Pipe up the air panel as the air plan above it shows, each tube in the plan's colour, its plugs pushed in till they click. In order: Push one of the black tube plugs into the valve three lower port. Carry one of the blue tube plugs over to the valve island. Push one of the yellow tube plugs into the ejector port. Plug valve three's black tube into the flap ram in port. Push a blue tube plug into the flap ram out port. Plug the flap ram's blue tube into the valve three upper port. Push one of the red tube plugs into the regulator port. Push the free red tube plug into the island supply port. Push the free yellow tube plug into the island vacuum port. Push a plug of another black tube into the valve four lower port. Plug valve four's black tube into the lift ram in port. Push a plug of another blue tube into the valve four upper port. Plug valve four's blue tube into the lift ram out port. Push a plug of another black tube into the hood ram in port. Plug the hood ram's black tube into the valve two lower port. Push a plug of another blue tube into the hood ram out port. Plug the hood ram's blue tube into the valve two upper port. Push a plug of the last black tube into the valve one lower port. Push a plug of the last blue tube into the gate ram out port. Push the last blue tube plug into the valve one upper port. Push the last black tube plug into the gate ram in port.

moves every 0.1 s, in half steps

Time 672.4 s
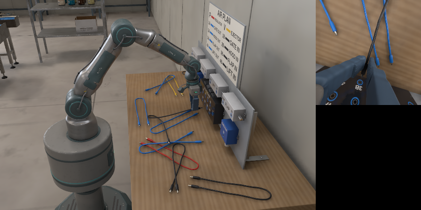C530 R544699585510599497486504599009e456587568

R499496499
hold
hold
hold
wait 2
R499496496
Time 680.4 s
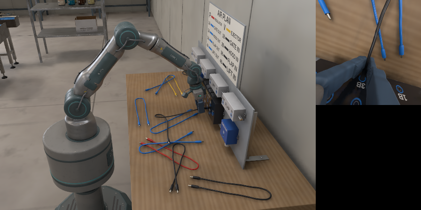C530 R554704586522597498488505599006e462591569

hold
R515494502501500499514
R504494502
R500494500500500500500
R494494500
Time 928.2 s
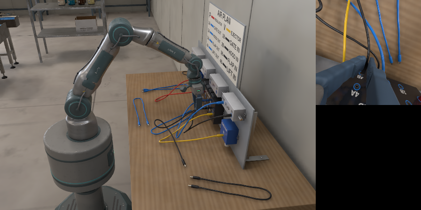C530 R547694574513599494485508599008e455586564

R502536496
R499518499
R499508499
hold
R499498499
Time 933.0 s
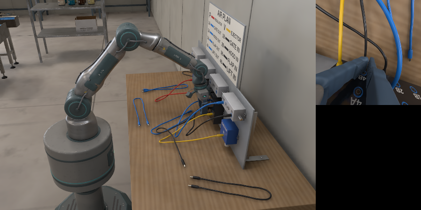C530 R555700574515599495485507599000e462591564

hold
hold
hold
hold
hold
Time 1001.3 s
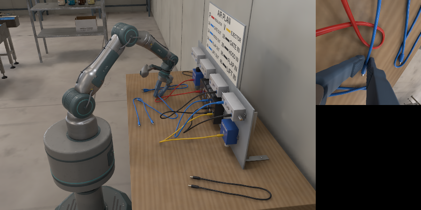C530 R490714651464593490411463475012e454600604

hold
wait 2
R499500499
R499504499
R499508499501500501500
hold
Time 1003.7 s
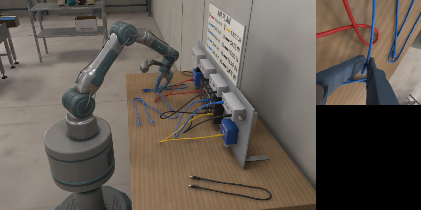C530 R490706651463593490411462475010e452598603

hold
R500478494
R502456487501502499500
R516436467502506496500
R531430445503514492500
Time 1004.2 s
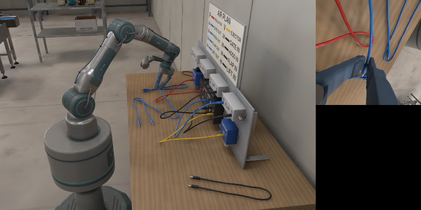C530 R493697647465593492409464478010e450594599

R546434426508528485500
R553442415510542478500
R556446412508554474500
R557448414507562469500
R555450415503566468500
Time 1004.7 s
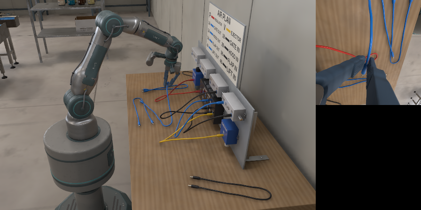C530 R508682624489599511403486521010e440580578

R554450414499566469500
R553454412495566470500
R553460409492566470500
R553464404487564471500
R552470397483562472500
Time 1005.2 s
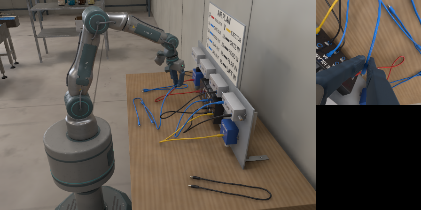C530 R523672600520598502433513573010e428573567

R544486399481564476500
R535502407481566479500
R534518415481564485500
R539528424483560491500
R558534445489538494500
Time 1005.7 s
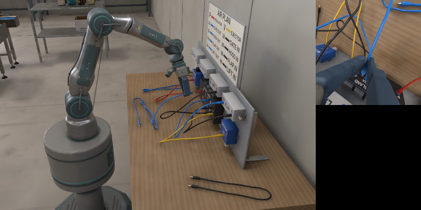C530 R534675577526593473485531594010e433575566

R575538467493514495500
R565544479
R540550485
R519540488499498499500
R508528490
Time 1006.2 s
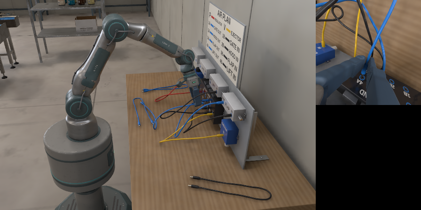C530 R547687572527592470488534593010e448582568

R500516494
hold
hold
hold
hold
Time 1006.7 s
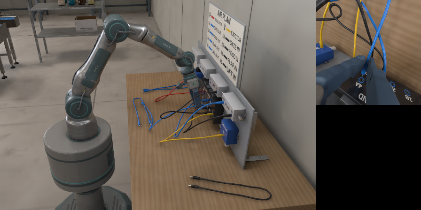C530 R547688571527592470488534593010e449582568

hold
R499498499
hold
hold
hold
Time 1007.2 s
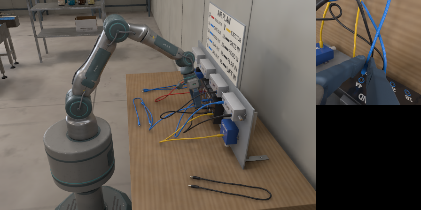C530 R547688571527592470488534593010e449582568

hold
hold
hold
hold
R500498500
R503498500
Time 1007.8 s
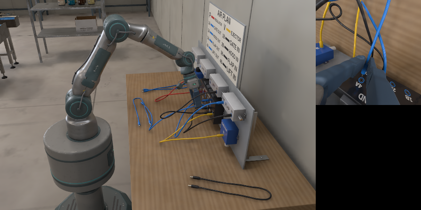C530 R547688571527592470488534593010e449583569

R504496502
R507496502
R507496502
R507496502
R507494502
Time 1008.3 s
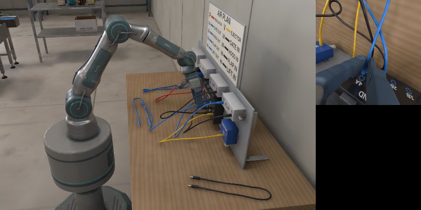C530 R549688572527592470488534593010e451584569

R507494502
R506496500
R504498499
R503500500
R503500500
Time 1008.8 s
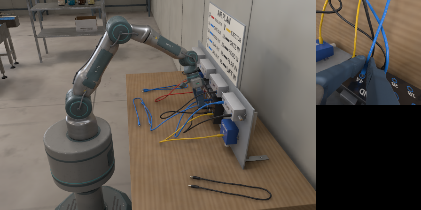C530 R551688573527592470488534593010e452584569

R501500499
R501500499
R501500499
R503500497
R503500497
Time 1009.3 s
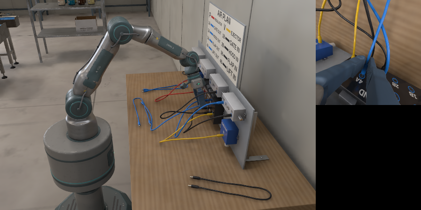C530 R552689573527592470488534593010e453585569

R503500500
R503500500
R501500499
R497498500
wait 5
R500496500
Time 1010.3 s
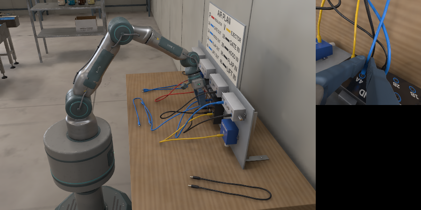C530 R553689573527591470488534593010e454586570

R504494499
R508494500
R508496500500500500500
R508496500
R508496500
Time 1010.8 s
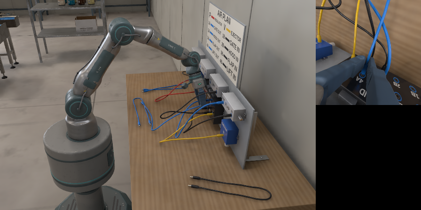C530 R553689573526592470488534593010e455586570

R508496500
hold
hold
hold
R508496500
R511496501
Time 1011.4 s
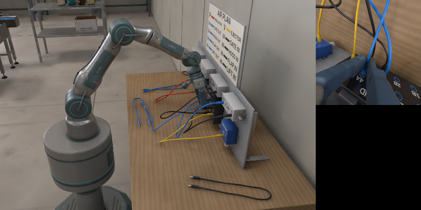C530 R554689573526592470488534593010e455587570

R514496501
R517496501
R518496502
R521496503
R524496503
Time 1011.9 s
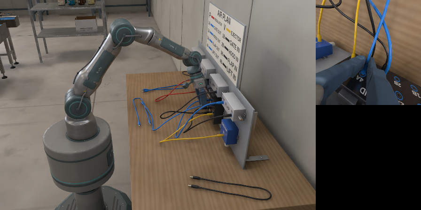C530 R554689573525592469488534593010e457588570

R525496501
R528496501
R531496502
hold
hold
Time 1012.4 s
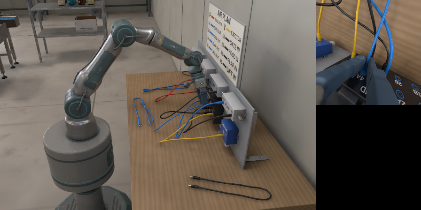C530 R555689573524592470488534593010e458589570

R513496499500498497510
R503496500500500500500
R499496499
R493496498
R484478503
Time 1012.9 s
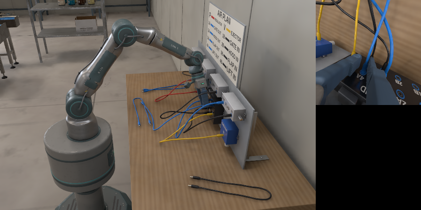C530 R556688573524592469488534593020e457588570

R474462507
R449448509
R420440504500500500506
R392438500
R378446496
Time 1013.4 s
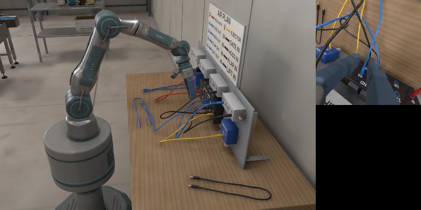C530 R536674575525592469488535593026e440578568

R371452495
R370458496503496503500
R375466505510478508500
R386474514516458512500
R404482519519440518500
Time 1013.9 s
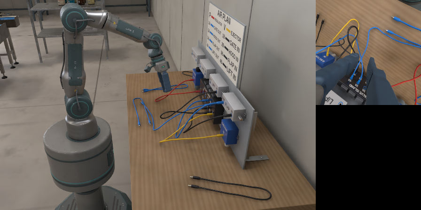C530 R503665576526595482466526590026e407568558

R419488524521430524500
R428494530520424528500
R432498535518422529500
R433510536512422532500
R439524536508422533500
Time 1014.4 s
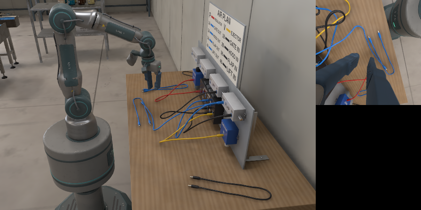C530 R485666584503600508411499546026e397568554

R455544530504422534500
R475560520500422535500
R497572511493422534500
R510580505491426529500
R517588501493452519500
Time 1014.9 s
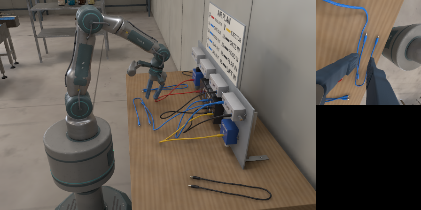C530 R482685589471596495407470480026e422571563

R518592500497480508500
R516582499
R508566500
R503544500500500497500
R501526499
